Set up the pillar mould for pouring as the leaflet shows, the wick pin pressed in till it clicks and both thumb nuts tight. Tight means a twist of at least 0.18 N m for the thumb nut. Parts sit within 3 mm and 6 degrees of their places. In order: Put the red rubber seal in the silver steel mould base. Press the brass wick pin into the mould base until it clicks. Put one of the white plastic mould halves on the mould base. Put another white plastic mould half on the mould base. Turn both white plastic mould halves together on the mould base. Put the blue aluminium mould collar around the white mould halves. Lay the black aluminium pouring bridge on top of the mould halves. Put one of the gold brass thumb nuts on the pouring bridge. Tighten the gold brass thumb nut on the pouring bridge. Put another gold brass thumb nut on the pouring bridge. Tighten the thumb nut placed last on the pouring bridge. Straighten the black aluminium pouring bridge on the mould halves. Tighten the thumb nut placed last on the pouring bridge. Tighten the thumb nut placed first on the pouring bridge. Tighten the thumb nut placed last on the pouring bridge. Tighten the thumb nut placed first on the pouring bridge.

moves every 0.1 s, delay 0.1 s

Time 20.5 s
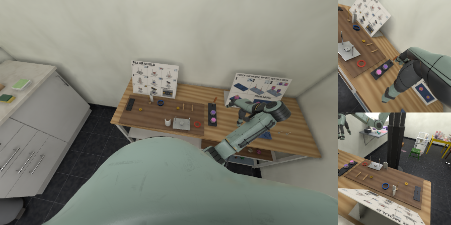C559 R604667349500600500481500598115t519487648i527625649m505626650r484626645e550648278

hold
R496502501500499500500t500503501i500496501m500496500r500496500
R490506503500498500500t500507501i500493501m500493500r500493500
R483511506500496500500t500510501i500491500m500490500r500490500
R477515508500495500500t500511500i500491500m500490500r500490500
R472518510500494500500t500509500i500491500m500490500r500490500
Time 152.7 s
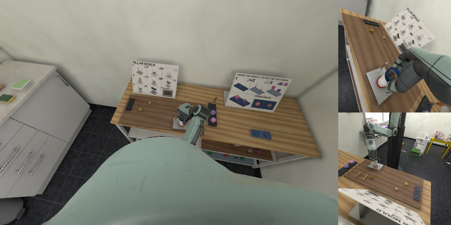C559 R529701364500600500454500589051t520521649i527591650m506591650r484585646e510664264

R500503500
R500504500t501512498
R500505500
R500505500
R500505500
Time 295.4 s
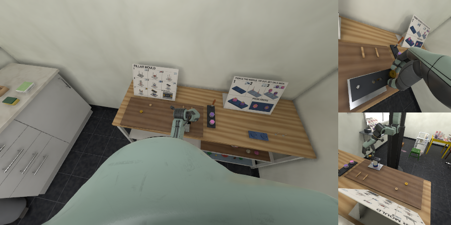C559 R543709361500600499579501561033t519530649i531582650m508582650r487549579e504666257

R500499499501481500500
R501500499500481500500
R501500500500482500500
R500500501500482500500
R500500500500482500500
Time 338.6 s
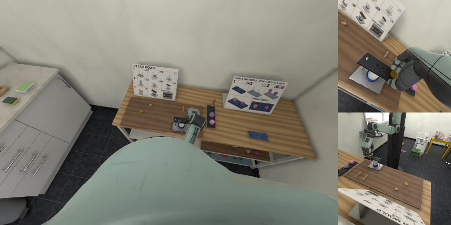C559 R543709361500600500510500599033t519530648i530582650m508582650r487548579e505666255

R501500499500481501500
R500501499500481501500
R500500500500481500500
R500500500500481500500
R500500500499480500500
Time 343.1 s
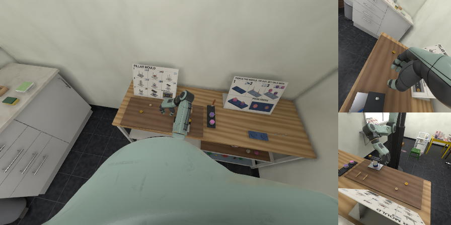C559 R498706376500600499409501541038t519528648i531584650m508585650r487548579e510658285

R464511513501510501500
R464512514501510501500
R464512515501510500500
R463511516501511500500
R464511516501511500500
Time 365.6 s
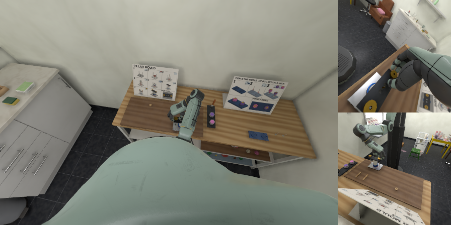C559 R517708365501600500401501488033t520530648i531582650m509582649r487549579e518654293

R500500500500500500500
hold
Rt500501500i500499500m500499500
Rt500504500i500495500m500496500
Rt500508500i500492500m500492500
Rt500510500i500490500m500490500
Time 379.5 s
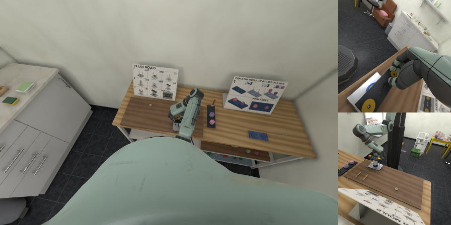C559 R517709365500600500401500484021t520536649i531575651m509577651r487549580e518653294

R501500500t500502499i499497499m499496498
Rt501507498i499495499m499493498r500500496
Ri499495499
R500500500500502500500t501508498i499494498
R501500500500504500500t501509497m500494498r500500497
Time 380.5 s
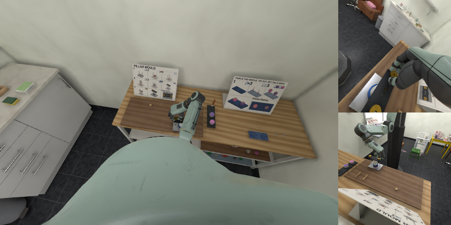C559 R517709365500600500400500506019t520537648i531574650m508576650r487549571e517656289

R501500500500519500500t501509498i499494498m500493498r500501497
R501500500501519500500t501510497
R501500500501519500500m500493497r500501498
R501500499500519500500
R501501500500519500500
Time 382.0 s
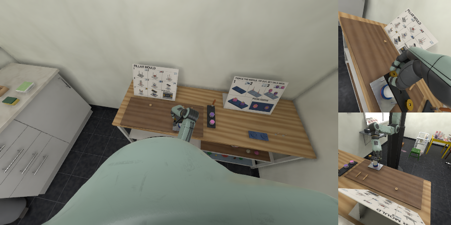C559 R517709365500600500460500592019t520537648i531575650m509576650r487551567e506665259

R501500500500519499500
R501500499500519499500
R501500499500519499500
R501500499500519499500
R501500499500519500500t499509498i498493498
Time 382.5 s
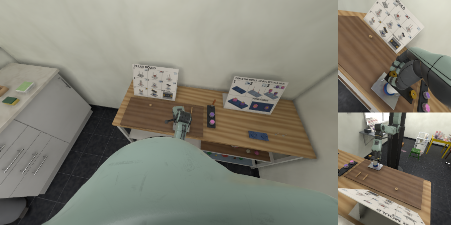C559 R517709365501600500496500600019t520537648i531575650m509576650r487551567e503666253

R501500499500519500500
R501500499500519499500
R501500499500519499500
R501500499500519500500
R501500499500519500500
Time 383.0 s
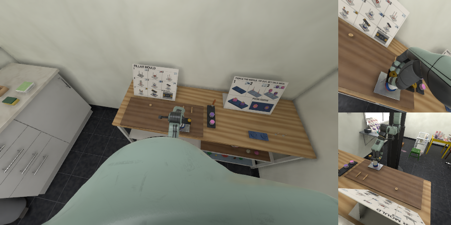C559 R517709365500600500532500595019t520537648i531574650m508575650r487551567e502666250

R501500499500519499500
R501500499499519499500
R501500499499519499500
R501501499500519500500
R501501499500519500500t499511497m500495498
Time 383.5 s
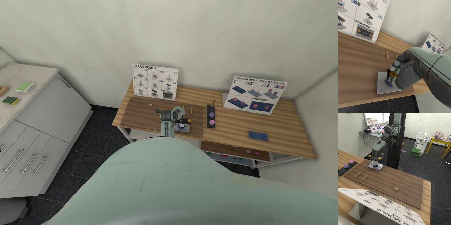C559 R517709365500600500563500577019t520536648i531574650m508575650r487551567e502666253

R501500499499519499500
R501500499499519499500
R500500499499519500500
R501500499499519500500
R501500498499519500500
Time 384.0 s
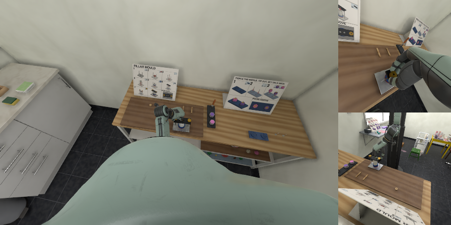C559 R517709365500600500587500549019t519536648i531574650m509575650r487551567e501665260

R501500498499519500500
R501501499499519500500
R501500499499519500500
R501500498499519500500
R501501498499519500500
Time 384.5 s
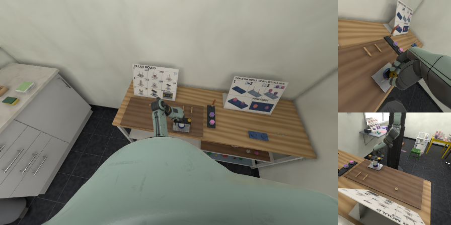C559 R517709365500600500599500515019t519536648i531574650m509575649r487551567e499663270

R501500499499519500500
R500500499499519500500
R500500498499517500500
R501500498499513500500t501509498i499495499m499496500r499501500
R501500499500510500500t501511497i499495498m499496499
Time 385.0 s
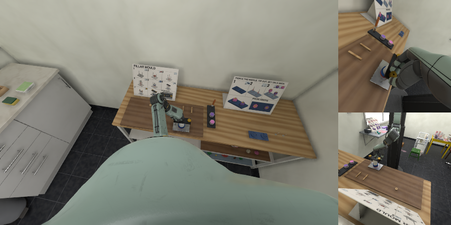C559 R517709365500600500598500481019t519536648i531574650m509575649r487551567e497660281

R500501499500506500500t502512497i499495498
hold
hold
Rt501509498i499496499m500497499
Rt500503500i500499500m500499500
Rt500499500i500501500m500501500
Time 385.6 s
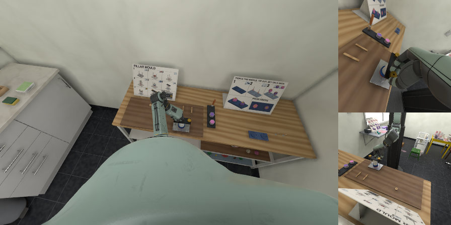C559 R517709365500600500597500474021t519535649i531574650m508575650r486552567e497659284

hold
Rt500499500i500501500m500501500
R500500499i500501500m500502500
Rt500497500i500503500m500503500
Rt500495500i500507500m500506500r500498504
Ri500506500r501497507
Rt500499500r501497508
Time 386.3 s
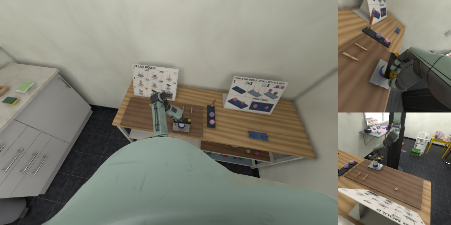C559 R517709365500600500597500474031t519530649i531580650m508580650r486551569e497659284

Rr500499507
R500500501500498500500r500500505
R500500501500494500500r500500503
R500500500500490500500r500500502
R500500499500486500500
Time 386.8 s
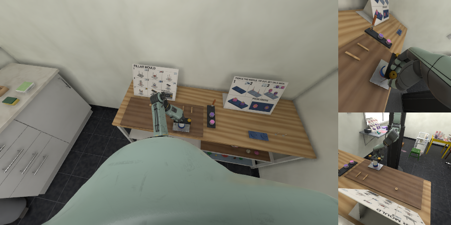C559 R517709365500600500598500480033t519530649i531582650m508582650r487549579e497660283

R500500499500483500500
R500500499500482500500
R500500499500481500500
R500500500500481500500
R500500500501481500500
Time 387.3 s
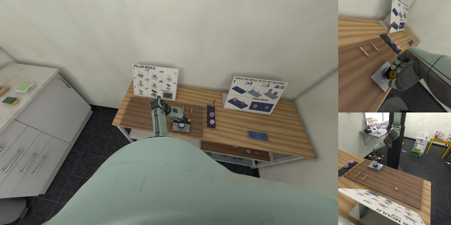C559 R517709365500600499599500514033t519530649i531582650m508582650r486549579e498663273

R500500499501481500500
R500500499500481500500
R500499500500482500500
R500500500501482500500
R500500499501481500500
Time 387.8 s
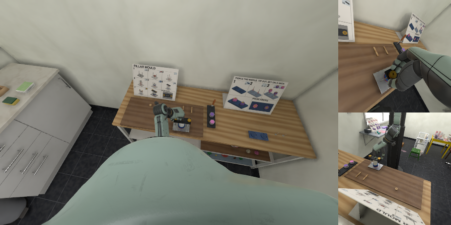C559 R517709365501600499588500548033t519530649i531582650m508582650r486549579e500665263

R500500500500481500500
R500500500500481500500
R500500499501481500500
R500500499501482500500
R500500500500482500500
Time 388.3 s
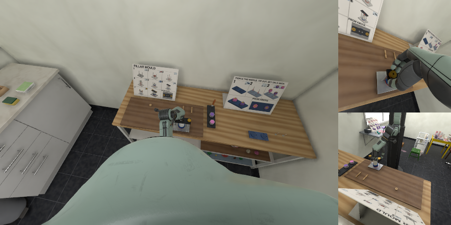C559 R517709365501600500564500577033t519530649i531582650m508582650r486549579e501666254

R501501500500481501500
R501501500500481501500
R500500499500482500500
R500499499500481500500
R501499499500481500500
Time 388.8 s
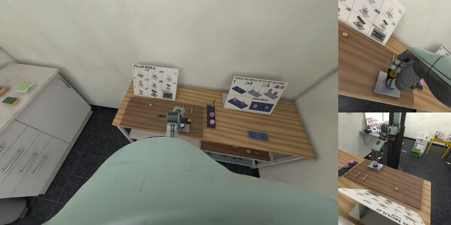C559 R517709365501600499533500594033t519530649i531582650m508582650r486549579e502666250

R501499500501482500500
R500500500500482501500
R500501500500481501500
R500500501500481500500
R500500501500481500500
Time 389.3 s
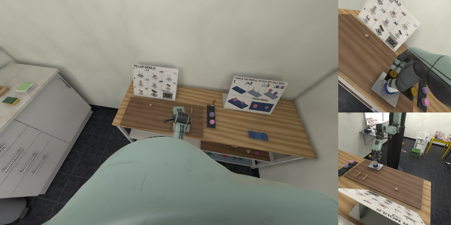C559 R517709365501600500497500600033t519530649i531582650m508582650r486549579e503666251

R500500500500481500500
R501500500500481500500
R501500500499481500500
R501499500499482500500
R500500500500482501500
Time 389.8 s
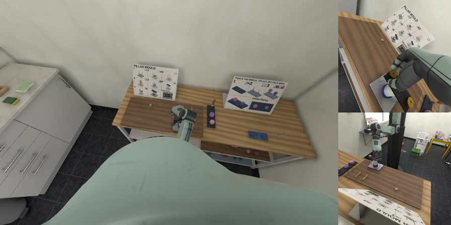C559 R517709365501600500461500592033t519530649i531582650m508582650r486549579e505665258

R500500500500481501500
R500501500499481500500
R501500501499481500500
R500500501500481500500
R500500500500482500500
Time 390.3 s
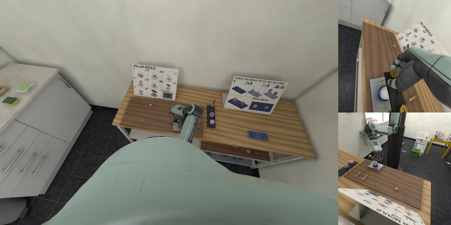C559 R517709365501600500430500572033t519530649i531582650m508582650r486549579e509664267

R500500500499482500500
R501499500499481500500
R500499500499481500500
R500500501500482501500
R500500501500482501500
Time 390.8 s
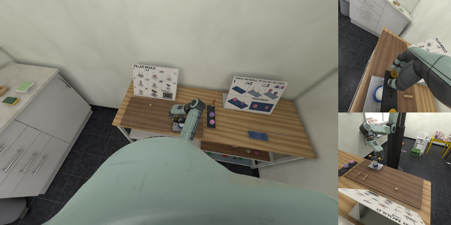C559 R517709365501600501409501542033t519530649i531582650m508582650r486549579e514661276

R500500500499481500500
R500499500499481500500
R500499500500481500500
R500500500500482500500
R500500500499483500500
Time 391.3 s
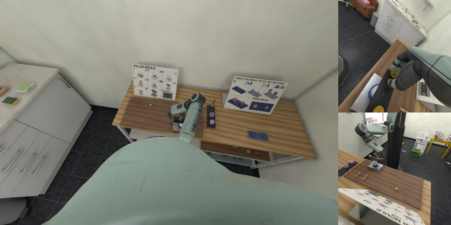C559 R517709365500600501400500507033t519530649i531582650m508582650r486549579e517657287

R500500501499485500500
R500500501500489500500
R500500500500492500500
R500499500
hold
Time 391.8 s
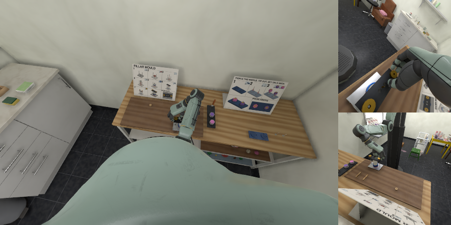C559 R517709365500600501401500484033t519530649i531582650m508582650r486549579e518653294

hold
Rt500502500i500499500m500498500
Rt500505500i500495500m500495500
Rt500509500i500492500m500491500
Rt500510500i500490500m500495500
Rt500504500i500495500m500500499
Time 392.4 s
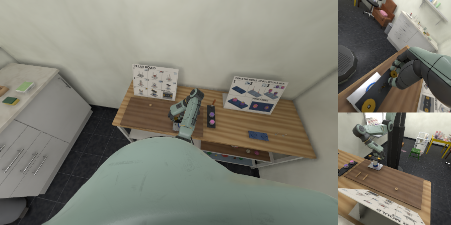C559 R517709365500600500401500485022t519536649i531576650m508577651r486549579e518653294

Rt500502499i500500499m500497499
Rt501507497i499498498m500494498r500500498
Rt501511497i499496499m500492498r500500496
Ri499495499m500493498
R500500500500503500500r500500497
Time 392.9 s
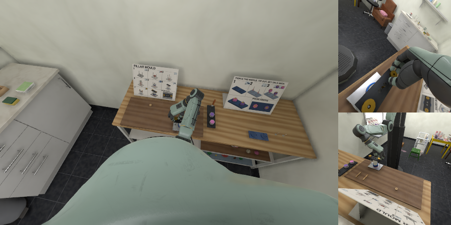C559 R517709365500600500401500485020t519537648i531575650m508576650r486549577e518653294

R500500500500506500500r500500497
R500500499500510500500t501511497r500500497
R500500499500514500500r500501497
R500500499500517500500i499495498m499493497r500501497
R500501499500518500500t502512496r500501497
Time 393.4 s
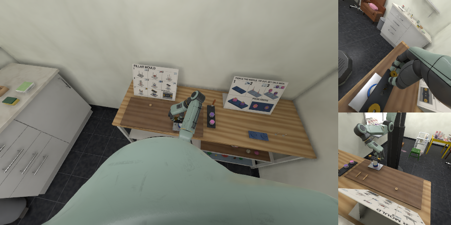C559 R517709365500600500400500503020t519537649i531575650m508576650r486549572e518655290

R500501499500519499500r500501497
R501500499500519499500t502512497i499495499
R501500499501519500500t501511497r500501498
R500500500501519500500
R500500500500519500500
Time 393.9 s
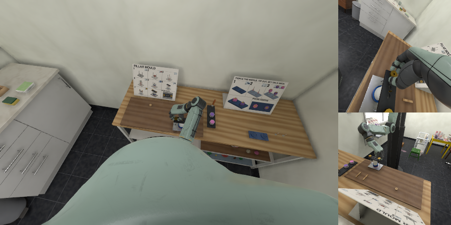C559 R517709365501600500408500538019t520538648i531575650m507576650r486551568e515660280

R501501500500519500500
R501501500501519500500
R500500500501519499500
R500500500500519499500
R501500500500519500500
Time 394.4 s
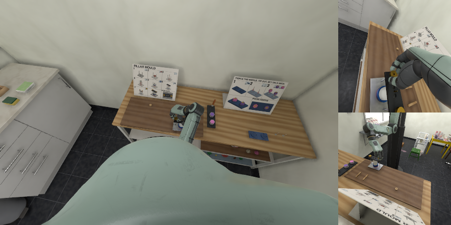C559 R517709365501600500428501569019t520538648i531575650m507576650r486551567e511663270

R501500499501519500500
R500500499501519500500
R500500500500518500500
R501501500500518499500
R501500500500519499500
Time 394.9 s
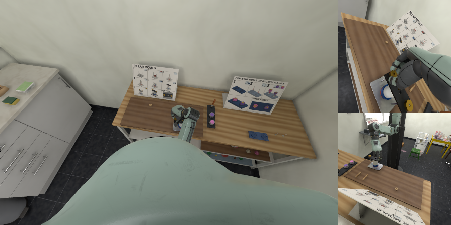C559 R517709365500600500457500590019t520538648i531576650m507576650r486551567e507665261

R500500499500519500500
R501500499500519500500t499511497r500501500
R501500499500519499500
R501500499500519499500
R501500499501519499500
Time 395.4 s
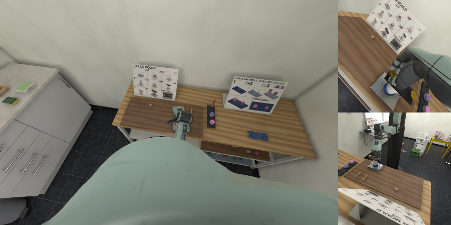C559 R517709365500600500492500600019t520538648i531576650m507576650r486552567e503666253

R501501500500519500500
R501501500500519500500
R501501499500519499500
R500500499500519499500
R501500499500519500500
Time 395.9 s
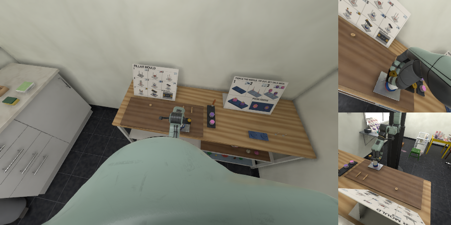C559 R517709365501600500529499596019t520538648i531576650m507576650r486552567e502666250

R501500499499519500500
R501500500499518500500t498510497i499493498
R501500500500519500500
R501500499500519499500
R501500499499519499500
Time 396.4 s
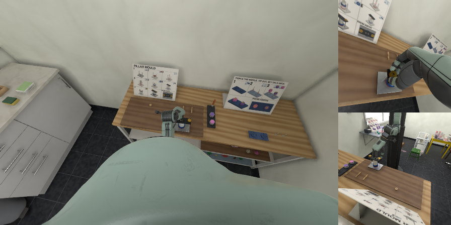C559 R517709365500600501561499579019t519537648i531575650m507576650r486552567e502666252

R501500499499519500500
R501500499499519500500
R501500499499519500500
R501500499499519500500
R501500499499519500500t500512497m501495498
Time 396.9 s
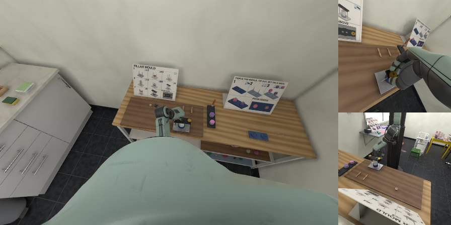C559 R517709365500600501585499552019t519537648i531575650m507575650r486552567e501665259

R501501499499519500500
R501500499499519500500
R501500499499519500500
R501501499499519500500
R500500499499519500500
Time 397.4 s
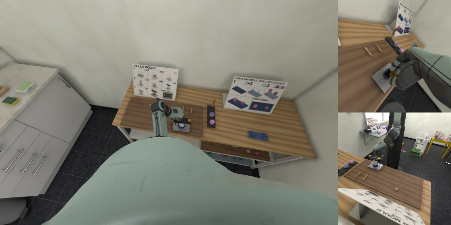C559 R517709365500600501598499518019t518536648i531574650m509575649r486552567e499664269

R501500499499519500500
R501500499499519500500
R501500499499517500500
R501500499499515500500
R501500499499512501500
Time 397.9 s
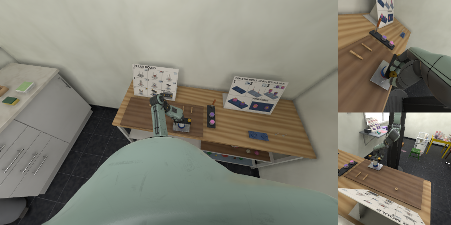C559 R517709365501600501599499484019t518536648i531574650m509575649r486552567e497661279

R500500499499508501500t502512497m499496499
hold
R500500499499501500500
hold
hold
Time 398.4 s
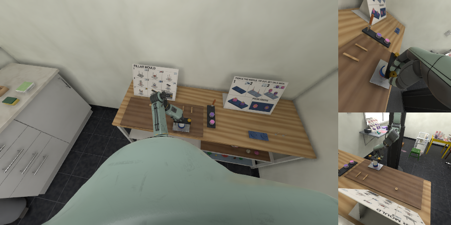C559 R517709365501600500596499473019t519536648i531574650m508575650r486552567e497659284

Rt501506498i499498499m500498499
Rt500499500i500499500m500499500
Ri500501500m500501500
hold
Rt500499500i500501500m500502500
Ri500501500m500502500
Rt500495500i500506500m500505500r500500501
Ri500507500m500505500r500498505
Rt501498500r500499506
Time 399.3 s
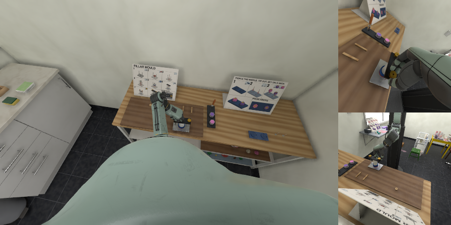C559 R517709365500600500596499474029t519531649i531579650m508580650r486552568e497659284

Ri500502500r500499506
R500500500500498500500r500499506
R500500500500496500500r500498505
R500500500500492500500r500498504
R500500500500488500500
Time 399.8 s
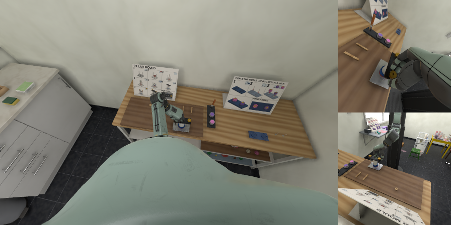C559 R517709365500600499598499478033t519530649i531583650m508582650r486549578e497659283

R500500499500485500500
R500500499501482500500
R500500500501481500500
R500500500500481500500
R501500499500481500500
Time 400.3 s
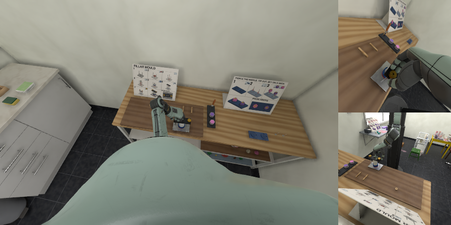C559 R517709365500600500599500510033t520530649i531583650m508582650r486548579e498662274

R501500499500481500500
R500500500501481500500
R500500500501482500500
R500500499500482500500
R500500499500481500500
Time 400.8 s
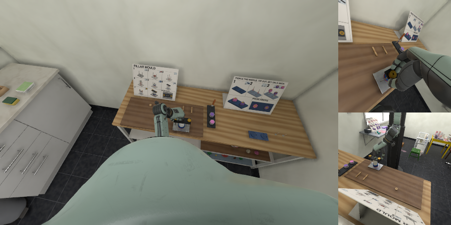C559 R517709365501600500589500545033t520530649i531583650m508582650r486548579e500665264

R500500500500481500500
R500500500501481500500
R500500500501481500500
R500501499500482501500
R500500499500482501500
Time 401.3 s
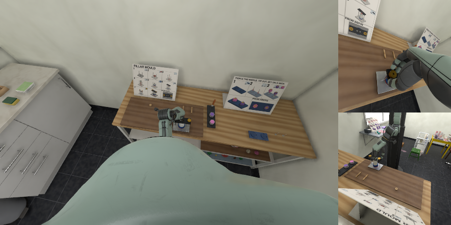C559 R517709365501600499567500574033t520530649i531583650m508582650r486548579e501666255

R500500499500481500500
R500500500501481500500
R501500500501482500500
R501500500500482500500
R501500500500481500500
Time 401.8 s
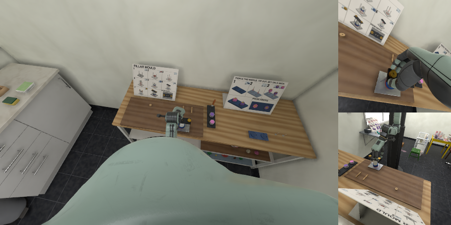C559 R517709365501600500536500593033t520530649i531583650m508582650r486548579e502666250

R500500500500481500500
R500500499500481501500
R500499500500481501500
R501499500500481500500
R501500500500481500500
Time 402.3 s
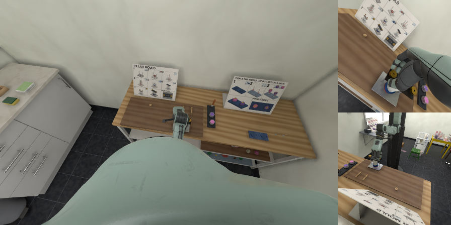C559 R517709365501600500500500600033t520530649i531583650m508582650r486548579e502666251

R500500500500482500500
R500500500500482500500
R501500500500481500500
R501501500499481501500
R500500500499481501500
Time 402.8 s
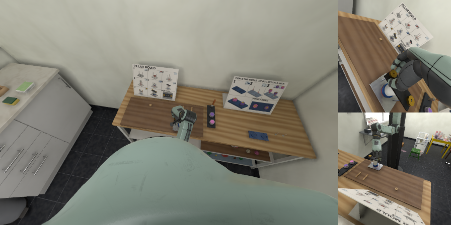C559 R517709365501600501464500593033t520530649i531583650m508582650r486548579e505666256

R500500500500481500500
R500500501500481500500
R501500501499482500500
R501500500499482500500
R500500500500481500500
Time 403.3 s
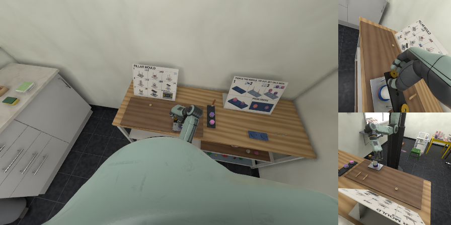C559 R517709365501600500433500575033t520530649i531583650m508582650r486548579e509664265

R500500501500481500500
R500500500499481500500
R500499500499482500500
R500499501499482501500
R500500500499481500500
